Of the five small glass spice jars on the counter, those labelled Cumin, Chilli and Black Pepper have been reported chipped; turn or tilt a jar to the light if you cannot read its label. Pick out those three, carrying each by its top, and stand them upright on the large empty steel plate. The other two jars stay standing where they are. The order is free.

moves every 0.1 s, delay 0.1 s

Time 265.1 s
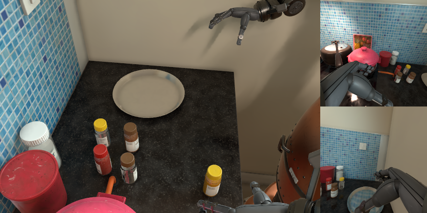C545 R550624452444563446418468548080t513490603i518589604m503590605r489590602e627536454 L528617312478563575594492534081t513510603i518411604m503411605r489410602e614533295

hold
R499501499
R496503497500498498500
R489507494500495496500
R481513491500493493500
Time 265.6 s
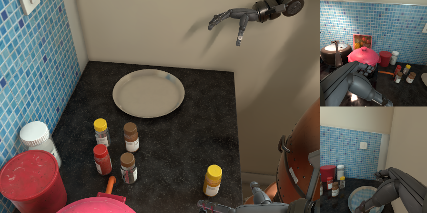C545 R548625451446564445417470546080t513490603i518589604m503590605r489590602e626536454 L528617312478563575594492534081t513510603i518411604m503411605r489410602e614533295

R474518487500491490500
R467522482501490488500
R460525477502489487500
R455526472504490486500e462519502
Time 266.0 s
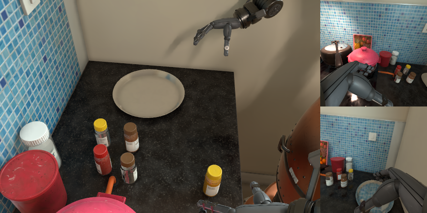C545 R534635443468573439406485531080t513490603i518589604m503590605r489590602e612542456 L528617312478563574594492534081t513510603i518411604m503411605r489410602e614533295

R449526468506491486500e459522499
R444525464507493487500e455525493
R441522459508496490500e453527487
R439518455509500492500e454529482
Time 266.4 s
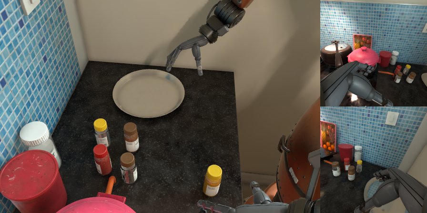C545 R515645430488581443402500521080t513490603i518589604m503590605r489590602e598550455 L528617312478563574594492534081t513510603i518411604m503411605r489410602e614533295

R438513451509504495500e456531477
R439508450508508498500e459533473
R443504450506511500500e463533470
R448500453504513502500e467532467
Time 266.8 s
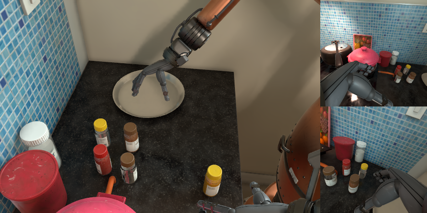C545 R489652408490588454404504528080t513490603i518589604m503590605r489590602e579563446 L528617312478563574594492534081t513510603i518411604m503411605r489410602e614533295

R455498457503515504500e472531466
R463497462501516504500e478529468
R471497468500516504500e483526470
R479498475500515504500e487522473
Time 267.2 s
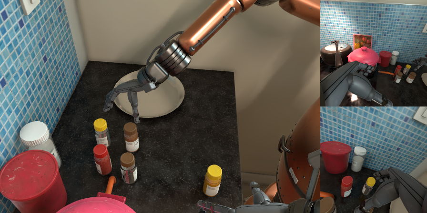C545 R469651389475589461414498551080t513490603i518589604m503590605r489590602e565579429 L528617312478563574594492534081t513510603i518411604m503411605r489410602e614533295

R485499480499513504500e491519479
R489500486499510503500e494515483
R494500492499507502500e496510489
R498500496
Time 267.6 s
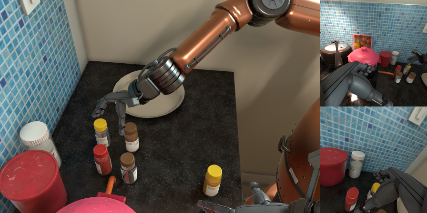C545 R464651383466587465422495563080t513490603i518589604m503590605r489590602e562585422 L528617312478563575594492534081t513510603i518411604m503411605r489410602e614533295

R499499499500501500500
hold
hold
R499509496500502500500t500503501i500497501m500496500r500497500
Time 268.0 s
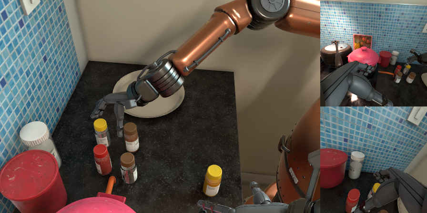C545 R463651382465587465424495564080t513490603i518589604m503590605r489590602e562587420 L528617312478563575594492534081t513510603i518411604m503411605r489410602e614533295

R496519492500505500500t500512501i500488501m500488500r500488500
R494526489500507500500m500488500r500488500
R492529487500507500500t500511500i500490500m500489500r500489500
R492527489t500505500i500499500m500499500r500495500
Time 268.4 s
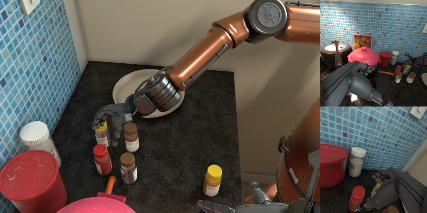C545 R461661378462587468430495571063t513501605i518577605m503578605r490578602e560596411 L528617312478563575594492534081t513510603i518411604m503411605r489410602e614533295

R492522492i500498500m500497500
R493515495t500507500i500496500m500498500r500499500
R495511496500501500500t500504500i500497500m500495500r500496500
R497506498t500510500i500489500m500488500r500488500
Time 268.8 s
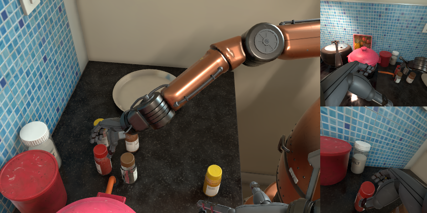C545 R458668376462587469430495571056t513506605i518574605m503575605r490575602e560604406 L528617312478563574594492534081t513510603i518411604m503411605r489410602e614533295

R499503498t500511500i500489500m500488500r500488500
Ri500489500m500488500r500488500
Rt500509500m500495500r500495500
Rt500498500i500497500r500495500
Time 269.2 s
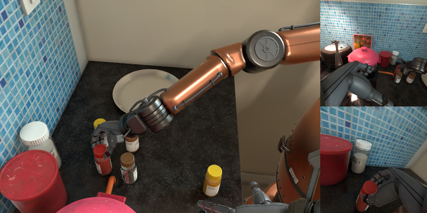C545 R458669375462587469431495572035t513515605i518563606m503563606r490562602e560608403 L528617312478563575594492534081t513510603i518411604m503411605r489410602e614533295

Rt500506499i500495499m500498499r500496500
Rt501515496i500491498m500496498
Rt502523494i500489497m500494498
Rt502521494
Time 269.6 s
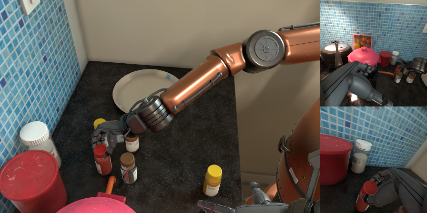C545 R458670375462587469431495572033t513517604i518562605m503562605r490558602e560608403 L528617312478563575594492534081t513510603i518411604m503411605r489410602e614533295

Rt502521494i499487497m500492498r500498500
Ri499486497
Rt501520495
Rm501491498
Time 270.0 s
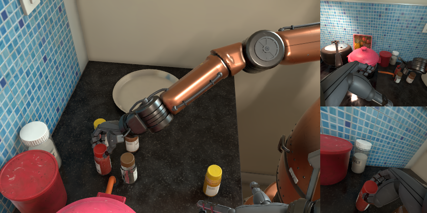C545 R458670375462587469431495572032t513518604i518562605m503563605r490556602e560608403 L528617312478563575594492534081t513510603i518411604m503411605r489410602e614533295

hold
R501499501
hold
hold
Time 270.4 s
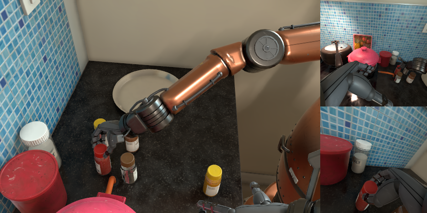C545 R458669375462587469431495572032t513517604i518562605m504562605r490556602e560607403 L528617312478563575594492534081t513510603i518411604m503411605r489410602e614533295

hold
R500488500
R500474499
R501459499 L501499500
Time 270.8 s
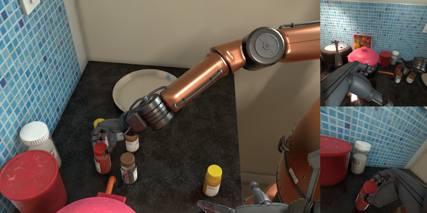C545 R458666375462587469431495572032t513517604i518561605m504562605r490556602e560606404 L528617312478563575594492534081t513510603i518411604m503411605r489410602e614533295

R502450500500502500500
R502446504500504500500
R503448508500506500500e504472508
R506456521500506500500
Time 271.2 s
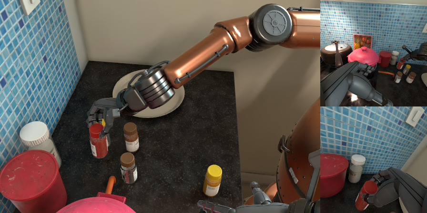C545 R458646376460587471434495575032t513517604i518561605m504562605r490556602e561593406 L528617312478563575594492534081t513510603i518411604m503411605r489410602e614533295

R510466535500506500500
R512478546500506500500
R514489550500506500500
R514496551500507500500
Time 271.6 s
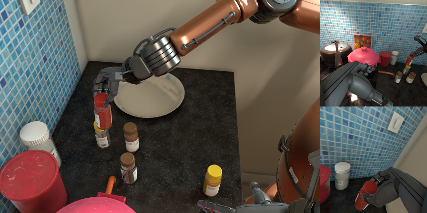C545 R462633392458587474441495581032t513517604i518561605m504562605r490556602e564580417 L528617312478563575594492534081t513510603i518411604m503411605r489410602e614533295

R514498551500507500500
R514499551500506500500e512488533
R514499552500506500500
R514499552500506499500
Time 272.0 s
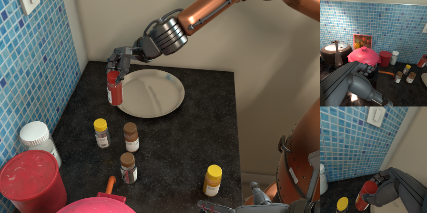C545 R468633417455587479450495587032t513517604i518561605m504562605r490556602e570571436 L528617312478563575594492534081t513510603i518411604m503411605r489410602e614533295

R514499552500506499500
R514499551500507500500
R513499551500507500500
R513499551500506500500e514496523
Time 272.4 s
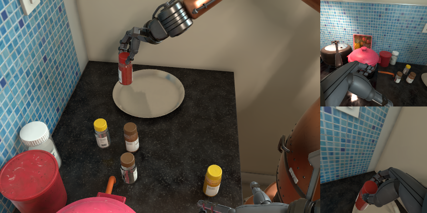C545 R474633437454587483458495591032t513517604i518561605m504562605r490556602e575568443 L528617312478563575594492534081t513510603i518411604m503411605r489410602e614533295

R514501551500506500500e514498523
R514507550501507500500
R512514547501507500500
R509528536500506500500
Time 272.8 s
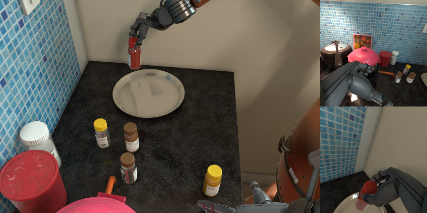C545 R479635459452587488467495594032t513517604i518561605m504562605r490556602e581567453 L528617312478563575594492534081t513510603i518411604m503411605r489410602e614533295

R507540526500506500500
R503545512500506500500
R501542504500505500500
R500537500500503500500
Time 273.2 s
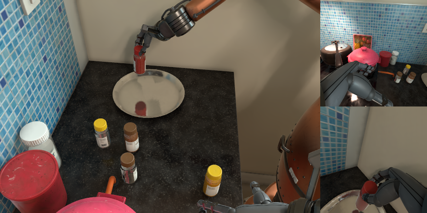C545 R481652468452587492475495597032t513517604i518561605m504562605r490556602e579574456 L528617312478563574594492534081t513510603i518411604m503411605r489410602e614533295

R500532499
R500527500
R500521500
R501514500e498512503
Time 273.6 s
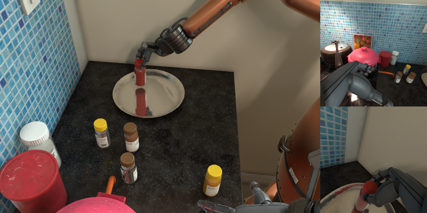C545 R481665468451587493477495597032t513517604i518561605m504562605r490556602e574583455 L528617312478563574594492534081t513510603i518411604m503411605r489410602e614533295

R501508499
R501504500
hold
hold
hold
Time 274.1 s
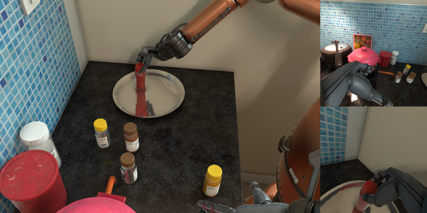C545 R481669468451587493477495597032t513517604i518561605m504562605r490556602e574587456 L528617312478563575594492534081t513510603i518411604m503411605r489410602e614533295

R500500500t502516496i500490498m500494498
R500499500t500505499i500497499m500498499
Rt500499500i500501500m500501500r500501500
R500498500t499497500i500503500m500503500r500504500
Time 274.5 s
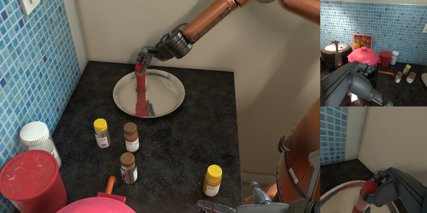C545 R481669468452587493477495597034t513516604i518562605m503563605r490556602e574587456 L528617312478563575594492534081t513510603i518411604m503411605r489410602e614533295

Rt500495500i500505500m500505500r500506500
R500499500t500495500i500506500m500506500r500510500
Rt500497500i500504500m500503500r500509500
Ri500501500
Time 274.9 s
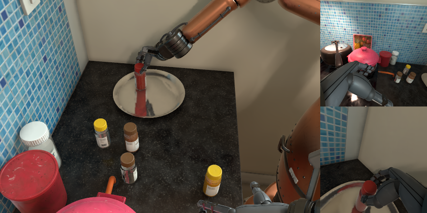C545 R481668468451587493477495597044t513511604i518568605m503568605r490563602e574586456 L528617312478563575594492534081t513510603i518411604m503411605r489410602e614533295

R500498500t500495500i500504500m500504500r500508500
R500489499t500493500i500506500m500507500r500508500
R499478496m500506500
R494473483500496500500
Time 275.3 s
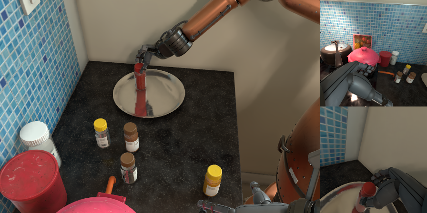C545 R481664468451587493477495597055t513506605i518573605m503574605r490574602e574584456 L528617312478563575594492534081t513510603i518411604m503411605r489410602e614533295

R489474468500491500500
R484482457500488500500
R482490454500487500500
R482497452500487500500
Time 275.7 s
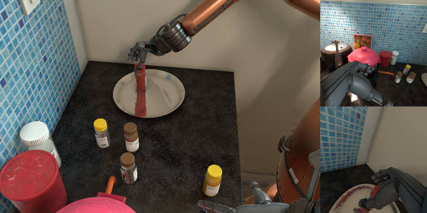C545 R476656453453587486464495593057t513504605i518574605m503574605r490575602e574580452 L528617312478563575594492534081t513510603i518411604m503411605r489410602e614533295

R482500452500486500500
R482502451500486500500
R481502452500486500500
R481502452500487500500
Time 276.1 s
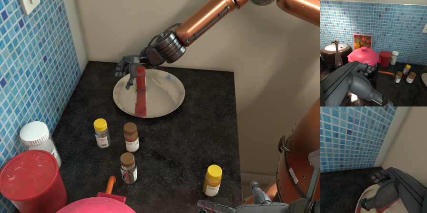C545 R467657430458587476444495582057t513504605i518574605m503574605r490575602e568584442 L528617312478563574594492534081t513510603i518411604m503411605r489410602e614533295

R482502453500487500500
R483502455500487500500
R485501460500488501500
R488501469499491501500
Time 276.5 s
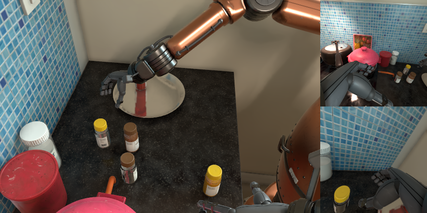C545 R461658412462587470431495572057t513504605i518574605m503574605r490575602e564588434 L528617312478563574594492534081t513510603i518411604m503411605r489410602e614533295

R492501479499494500500
R496500489500497500500
hold
hold
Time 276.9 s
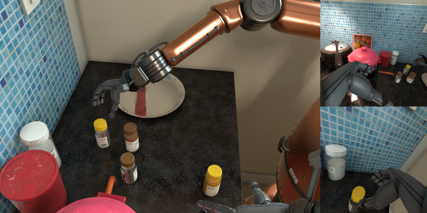C545 R458658404464587466425495566057t513504605i518574605m503574605r490575602e562592429 L528617312478563575594492534081t513510603i518411604m503411605r489410602e614533295

hold
R497508496
R495517492
R494521490
R493519491
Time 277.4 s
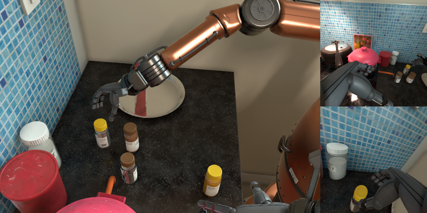C545 R456663402464587466425495566057t513504605i518574605m503574605r490575602e561598425 L528617312478563575594492534081t513510603i518411604m503411605r489410602e614533295

R495516493
R497511495t500506500i500494500m500494500r500494500
R498506497t500512500i500488500m500488500r500488500
R499503498t500512500i500488500m500488500
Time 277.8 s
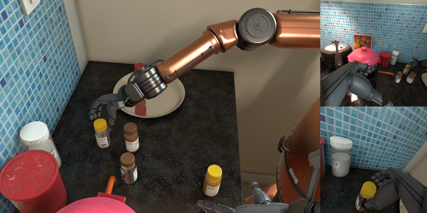C545 R454668399464587466425495566056t513505605i518573605m503574605r490574602e560604421 L528617312478563575594492534081t513510603i518411604m503411605r489410602e614533295

Rt500511500i500489500m500488500r500489500
Rt500502500i499498500m500499500r500494500
Rt500508498i499496499m500499499
Rt501517496i499493498m500497498
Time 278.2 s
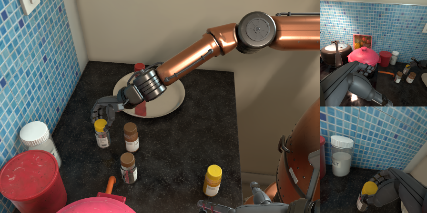C545 R454669399464587466425495566035t513514605i518562606m503563606r490560602e560605420 L528617312478563575594492534081t513510603i518411604m503411605r489410602e614533295

Rt502520495i500490498m500495499
Rm500494499
Rt502519495i500487497m500491498r500497500
Ri499486497
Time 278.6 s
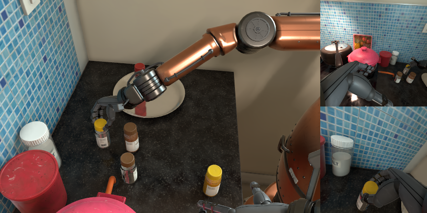C545 R454669399464587467425495566032t513518604i518562605m503564605r490559602e560605420 L528617312478563575594492534081t513510603i518411604m503411605r489410602e614533295

Rt501519495
hold
R500498500
R500489501
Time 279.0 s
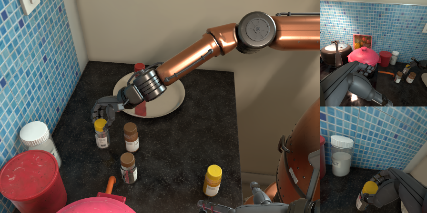C545 R454669399464587467425495566032t513517604i517561605m503562605r490557602e560605420 L528617312478563575594492534081t513510603i518411604m503411605r489410602e614533295

R502478503500501500500e501487511
R508471513500505500500e504474519
R515470525500509500500e507463524
R520476536500511500500
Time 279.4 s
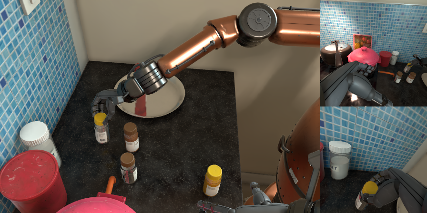C545 R455662401463587468427495569032t513517604i517561605m503562605r490557602e560599424 L528617312478563575594492534081t513510603i518411604m503411605r489410602e615533295

R523485541500512500500
R525493544500512499500
R525496544500512500500
R524501543500512500500
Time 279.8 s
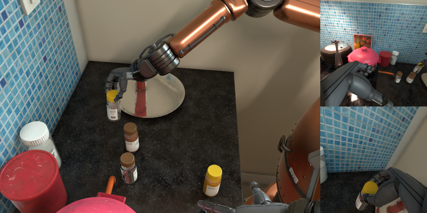C545 R466655421458587475442495582032t513517604i517561605m503562605r490557602e567582438 L528617312478563575594492534081t513510603i518411604m503411605r489410602e614533295

R523504541500511500500
R521508537500510499500
R518512532500509499500
R513517525500508500500t500520495i500488497m501492498
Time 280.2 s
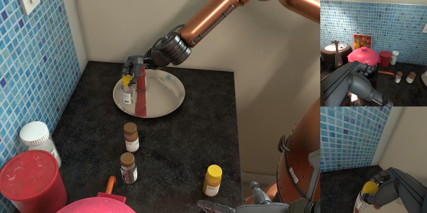C545 R474656436454587481454495589032t513517604i517561605m503562605r490557602e570579445 L528617312478563575594492534081t513510603i518411604m503411605r489410602e614533295

R509519517500507500500
R505520509e498514505
R502517504500502500500
R501513501
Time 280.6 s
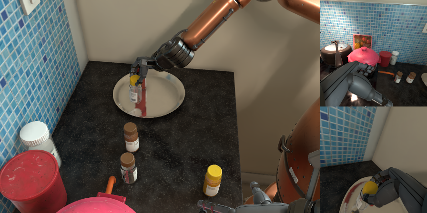C545 R478666444453587486463495593032t512517604i518561605m503563605r490557602e570584448 L528617312478563575594492534081t513510603i518411604m503411605r489410602e614533295

R500508500
hold
R501501500
hold
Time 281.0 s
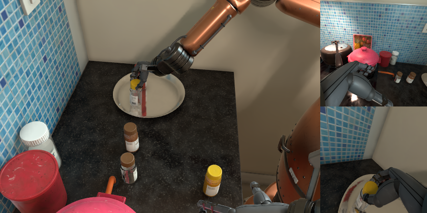C545 R478668445453587486464495593032t512517604i518561605m503563605r490557602e570585448 L528617312478563575594492534081t513510603i518411604m503411605r489410602e614533295

hold
Rt501515497i500491499m500494499
R500500499t500505499i500497499m500498499
Rt500499500i500501500m500501500r500501500
R500500500t500497500i500503500m500503500r500504500
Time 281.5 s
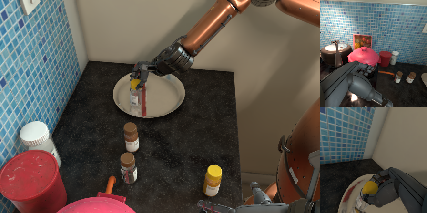C545 R478668445453587486464495593033t512516604i518561605m503563605r490557602e570585448 L528617312478563575594492534081t513510603i518411604m503411605r489410602e614533295

Rt500495500i500505500m500505500r500506500
hold
Rt500497500m500502500
hold
